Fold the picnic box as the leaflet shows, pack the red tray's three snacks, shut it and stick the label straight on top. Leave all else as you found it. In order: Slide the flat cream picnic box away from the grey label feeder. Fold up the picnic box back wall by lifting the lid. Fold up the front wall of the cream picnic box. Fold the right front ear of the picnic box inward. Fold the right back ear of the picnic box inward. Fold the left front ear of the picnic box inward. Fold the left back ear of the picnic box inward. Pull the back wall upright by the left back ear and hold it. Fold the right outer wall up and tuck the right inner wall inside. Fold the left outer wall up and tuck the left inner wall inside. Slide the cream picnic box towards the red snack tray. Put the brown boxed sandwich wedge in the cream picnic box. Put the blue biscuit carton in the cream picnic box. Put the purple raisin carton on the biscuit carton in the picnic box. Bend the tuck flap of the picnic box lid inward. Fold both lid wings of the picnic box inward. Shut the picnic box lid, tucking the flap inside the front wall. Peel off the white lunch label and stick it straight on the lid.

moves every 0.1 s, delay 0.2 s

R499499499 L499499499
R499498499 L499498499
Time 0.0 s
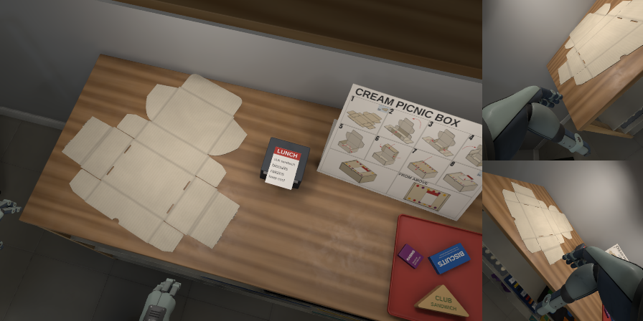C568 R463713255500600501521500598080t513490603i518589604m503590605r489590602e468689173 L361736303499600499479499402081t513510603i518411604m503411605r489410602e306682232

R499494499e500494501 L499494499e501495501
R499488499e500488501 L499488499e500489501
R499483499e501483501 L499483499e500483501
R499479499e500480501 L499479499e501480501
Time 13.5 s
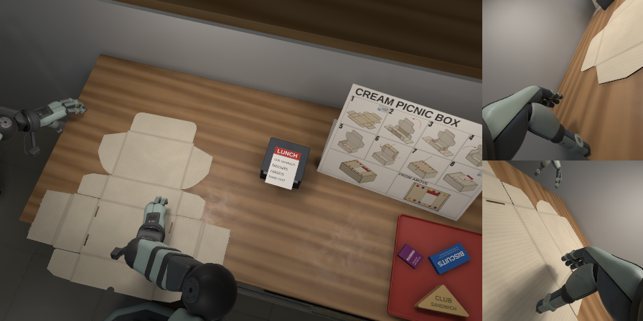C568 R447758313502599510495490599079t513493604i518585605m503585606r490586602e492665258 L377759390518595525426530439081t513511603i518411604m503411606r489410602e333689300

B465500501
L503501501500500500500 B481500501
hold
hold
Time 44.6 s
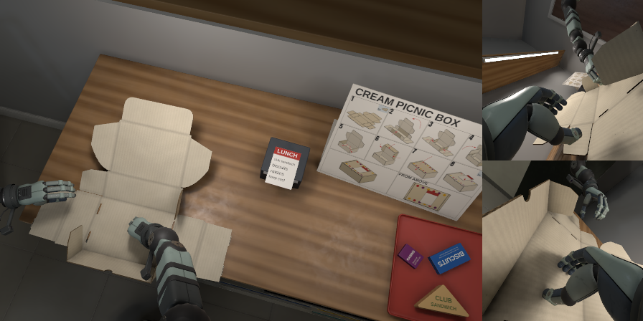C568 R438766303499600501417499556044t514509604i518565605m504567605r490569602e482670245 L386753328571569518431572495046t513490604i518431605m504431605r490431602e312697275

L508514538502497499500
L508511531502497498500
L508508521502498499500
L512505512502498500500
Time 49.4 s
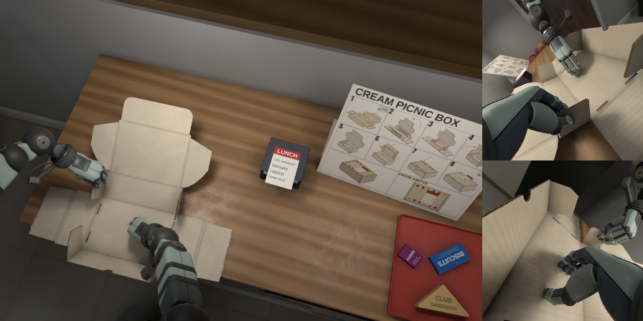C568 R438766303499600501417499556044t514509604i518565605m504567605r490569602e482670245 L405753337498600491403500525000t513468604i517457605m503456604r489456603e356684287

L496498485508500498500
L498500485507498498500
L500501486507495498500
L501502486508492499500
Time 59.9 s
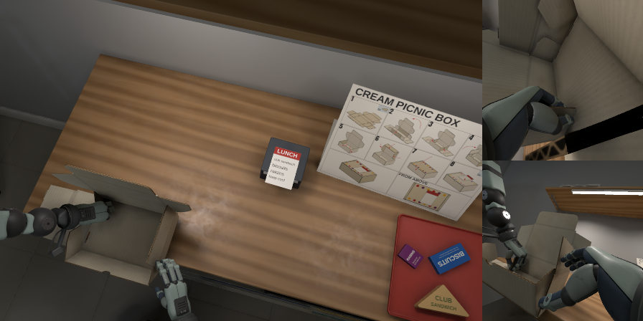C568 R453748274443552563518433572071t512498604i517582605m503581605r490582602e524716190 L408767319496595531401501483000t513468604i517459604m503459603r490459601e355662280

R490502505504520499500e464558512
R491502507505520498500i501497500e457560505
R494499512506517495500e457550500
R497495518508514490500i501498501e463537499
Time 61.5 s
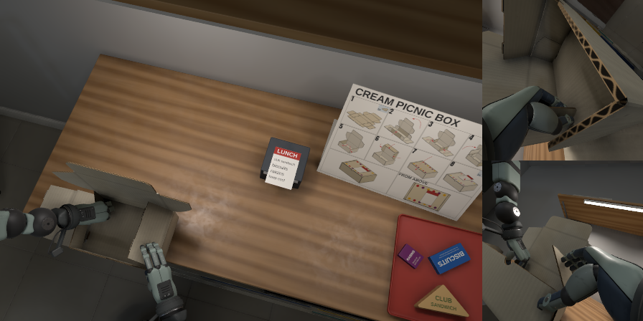C568 R445746285448556565501425566072t513496604i518581605m503581605r490582602e521722196 L408767319496595531401501483000t513468604i517459604m503459603r490459601e355662280

R494505510481493489500
R494507510480495488500i499500500
R496508509480496487500m500499501
R497509508480497487500t499503500e489479532
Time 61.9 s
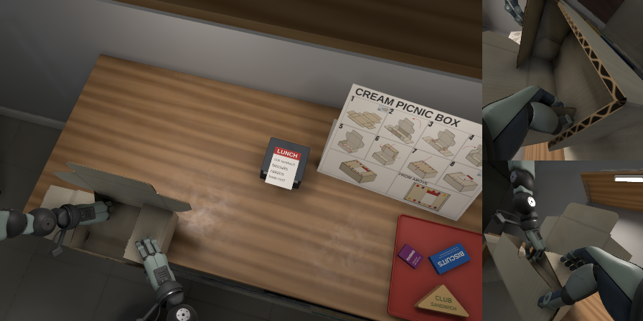C568 R443748287449577539482446582071t513498605i519581605m503582605r490582602e523710202 L408767319496595531401501483000t513468604i517459604m503459603r490459601e355662280

R498510507479499487500m500499500r500498500
R499511506480501486500t498501500
R500511505481503485500r499497501
R501512504481505485500r499497501
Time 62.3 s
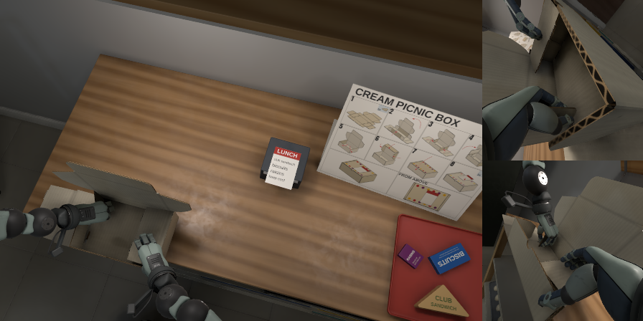C568 R442751288464593513471476593068t514500605i518581605m503581606r490584602e519700215 L408767319496595531401501483000t512468604i517459604m503459603r490459601e355662280

R502512503481507486500t499500500
R504512501482509487500r498496501
R506510499487503489500
R507506497494489493500t499500500
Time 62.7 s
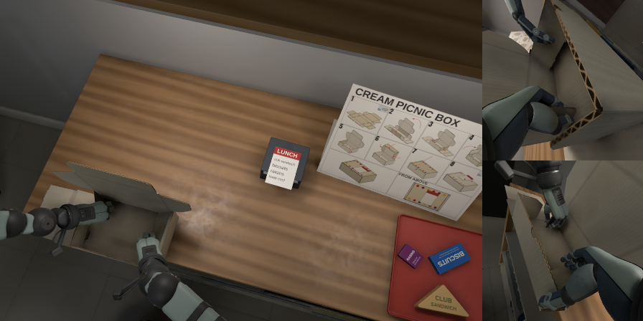C568 R443755288485598489476507597069t513499605i518581605m503581605r490583602e509690231 L408767319496595531401501483000t512468604i517459604m503459603r490459601e356662280

R509503495499478497500
R510502495501475499500r499497500e511504490
R510502497501475502500t499501500i500499500m500499500r500497500e513507488
R509503500501475506500r500499500
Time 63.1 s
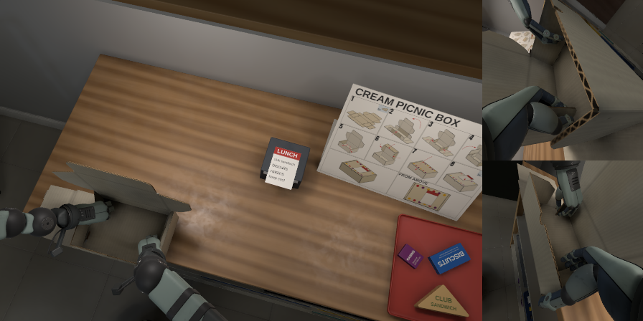C568 R446758286499598478466520592070t513498605i518581605m503581605r489582602e505687234 L408767319496595531401501483000t513468604i517459604m503459603r490459601e356662280

R509504502501475508500t501510501i500494501m500497500r501498500
R508504504500476510500t501521500i499488501m500493500r501496501
R507504505499477511500t502532497i499482500m500490500r500495501
R507504505498477512500t503538490i499477497m500487498r500493501
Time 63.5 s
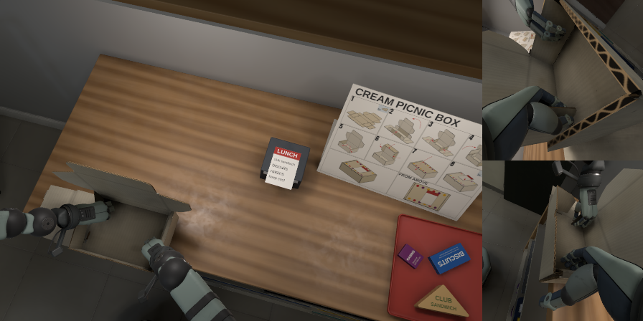C568 R450759285501598481433515573066t512500605i518579606m503579605r489582602e510690230 L408767319496595531401501483000t513468604i517459604m503459603r490459601e355662280

R505504505497479511500t499489499i500503499m500498500r500493500
R503504505497483509500i501509499
R502502505497486507500t498479504i501504500m500498501r500491499
R501502504497489506500t499491501i501502500m500498501r500496500
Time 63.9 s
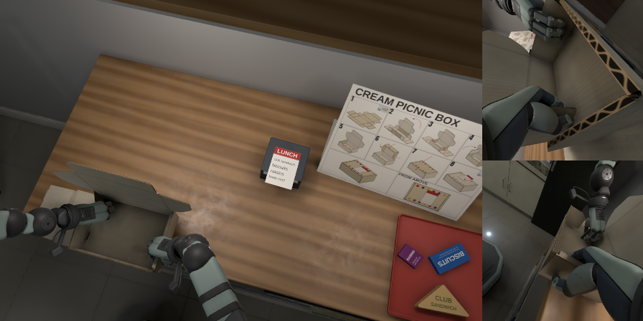C568 R453760286491597477411503545020t515533601i517563605m503568604r490575603e508691232 L408767319496595531401501483000t513468604i517459604m503459603r490459601e355662280

R500502504498492505500t500499500i500497500m500495500r500494500
R499501503498495503500t501500500i500498500m500496500r500496500
R498501502t500503500i500496500m500499500r499500500
R497501502499499500500t500504500i500498500m500499500r500499500
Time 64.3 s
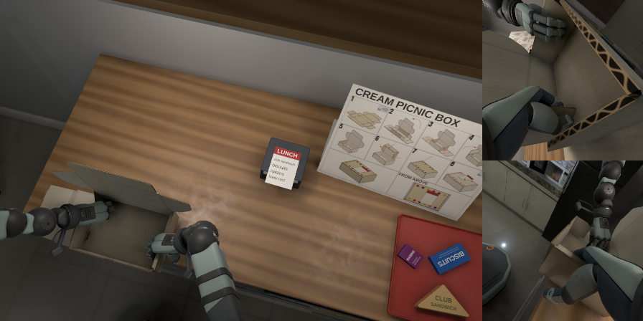C568 R453761288486595471404495529047t512510605i518570605m503570606r490570602e502691237 L408767319496595531401501483000t513468604i517459604m503459603r490459601e355662280

R497502502t501515498i499493499m500496499r500498500
R497502502499500501500t502529492i499484497m500491498r500496499
R497501502t502529491i499484497m500491498r500495499
R497501502t503528487i500481495m500491497r500494499
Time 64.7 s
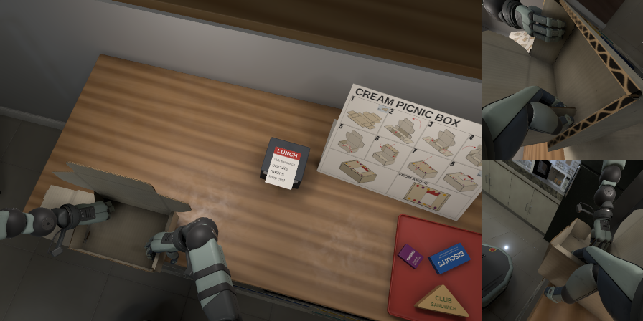C568 R452761288486594470404494526040t513515604i518567605m503568605r489569602e500691239 L408767319496595531401501483000t513468604i517459604m503459603r490459601e355662280

R497501502t502516492i500487496r500495500
R495500502t501511495i500493498m500498500r500496500
R495500503499500501500t502516492i499492498m500499500r500497500
R495499503t502515492i500494498r500502501
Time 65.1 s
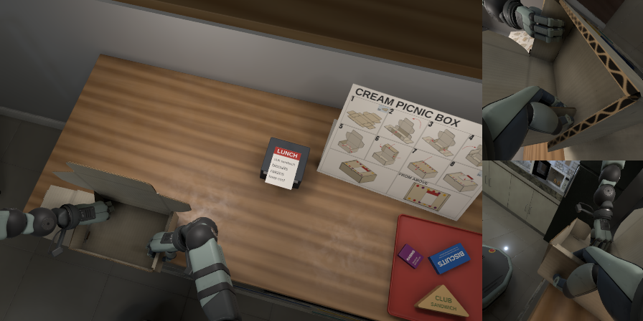C568 R452761288485594470404493526007t514535599i518554603m503557602r489562601e500692239 L408767319496595531401501483000t513468604i517459604m503459603r490459601e355662280

Rt502518490i500492498m500499500r500504501
Rt504527484i500484494m500491498r500495499
R495499502t504528483i499481493m501488498
Rm501488498
